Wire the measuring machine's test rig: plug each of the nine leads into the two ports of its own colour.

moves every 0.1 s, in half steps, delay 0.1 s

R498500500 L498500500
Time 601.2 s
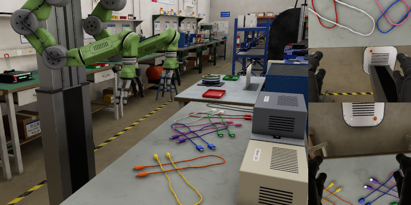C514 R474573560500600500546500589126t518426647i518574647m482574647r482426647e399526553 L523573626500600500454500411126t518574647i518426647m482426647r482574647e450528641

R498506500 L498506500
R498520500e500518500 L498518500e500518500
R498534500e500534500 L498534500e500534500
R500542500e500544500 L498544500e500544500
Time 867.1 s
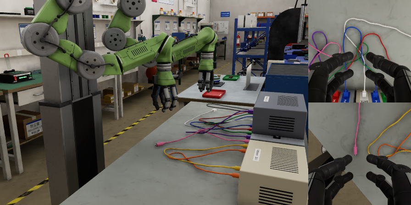C514 R510578535500600499555499416025t518480647i518520647m482520647r482479647e444527497 L565573605500600499542501591021t518518646i518481647m482481647r482519646e493530586

R493592510 L496498511
R498584496
R498566496
R498536496 L497498499
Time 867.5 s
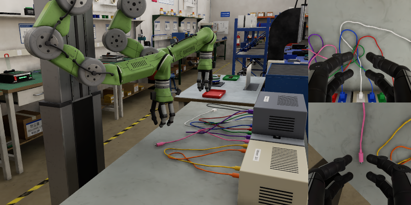C514 R508595538499600499551499414025t518480647i518520647m482520647r482479647e444533498 L565573608500600500542501591021t518518647i518481647m482481647r482519646e494530587

R497514499
hold
hold
hold
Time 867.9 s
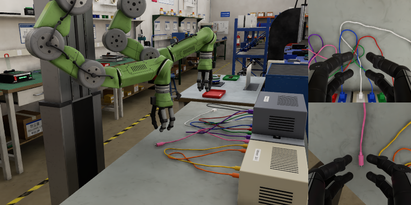C514 R508599538500600499551500414025t518480647i518520647m482520647r482479647e444535497 L565573608499600500542500591021t518518647i518481647m482481647r482519646e494530587

hold
L498496496
L497496495
hold
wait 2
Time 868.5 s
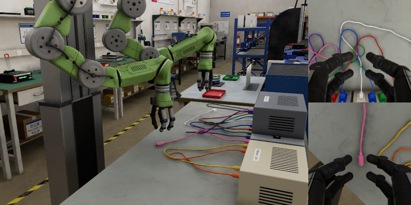C514 R509599538500600499551500414025t518480647i518520647m482520647r482479647e444535497 L565572608499600500542500591021t518518646i518481647m482481647r482519646e494530587

R502518499502498499500e500496500
R507538501501498497500
R509554500501500497500
R512558501503500496500
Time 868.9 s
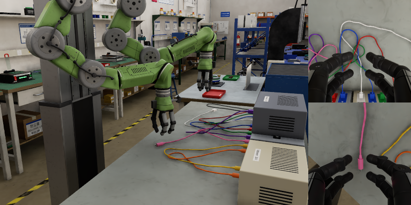C514 R510604538500600500552500414025t518480647i518520647m482520647r482479647e444535498 L565572608499600500542500591021t518518646i518481647m482481647r482519646e494530587

R507552501
R502542499
R497534499
R497528499
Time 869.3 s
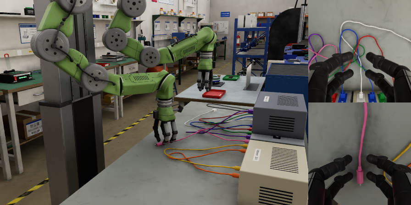C514 R511614539501600501552500414025t518480647i518520647m482520647r482479647e446538499 L565572608499600500542500591021t518518646i518481647m482481647r482519646e494530587

R497514499
hold
Rm500501501
hold
Rt500503500i500498500m500499501r500501501
